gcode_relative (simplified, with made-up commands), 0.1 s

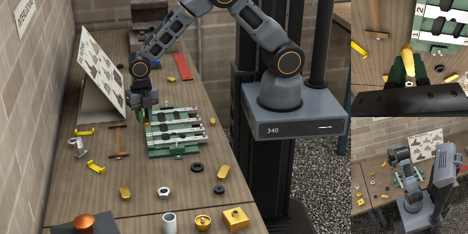R 113 -466 140, 0 0 -100, -40 92 0, 19. Base. Camera 1428 -388 874, -87 2 -49, 5 100 -4

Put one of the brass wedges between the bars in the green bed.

G91 G1 X-23.9 Y13.6 Z-3.6 A0.0 B-0.2 C-2.0 S0.0
